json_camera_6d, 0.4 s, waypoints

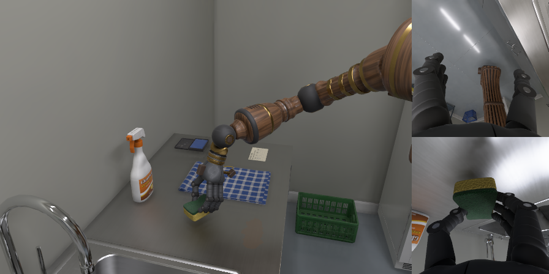R -16 217 1058, -31 94 16, 59 32 -74, 46, tips 0 -33 145, 23 31 147, 0 30 147, -23 30 146. L 187 387 259, 1 91 41, -48 -36 80, 126, tips 0 76 145, 23 -74 147, 0 -74 147, -23 -74 147. Camera 702, -1 -91 -41
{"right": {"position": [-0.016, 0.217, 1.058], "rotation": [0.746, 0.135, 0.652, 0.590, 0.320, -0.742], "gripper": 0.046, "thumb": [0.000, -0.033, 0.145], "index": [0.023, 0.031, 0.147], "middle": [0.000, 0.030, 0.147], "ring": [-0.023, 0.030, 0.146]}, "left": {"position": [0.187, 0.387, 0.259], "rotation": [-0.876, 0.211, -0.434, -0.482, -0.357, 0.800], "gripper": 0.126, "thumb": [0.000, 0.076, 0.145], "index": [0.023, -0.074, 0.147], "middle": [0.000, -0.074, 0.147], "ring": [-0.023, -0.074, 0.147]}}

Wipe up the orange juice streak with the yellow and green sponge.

{"right": {"position": [-0.070, 0.210, 1.091], "rotation": [0.516, 0.069, 0.854, 0.825, 0.229, -0.517], "gripper": 0.031, "thumb": [0.000, -0.029, 0.144], "index": [0.023, 0.028, 0.147], "middle": [0.000, 0.027, 0.146], "ring": [-0.023, 0.027, 0.147]}, "left": {"position": [0.188, 0.387, 0.259], "rotation": [-0.876, 0.211, -0.434, -0.482, -0.357, 0.800], "gripper": 0.126, "thumb": [0.000, 0.076, 0.145], "index": [0.023, -0.074, 0.147], "middle": [0.000, -0.074, 0.147], "ring": [-0.023, -0.074, 0.147]}}
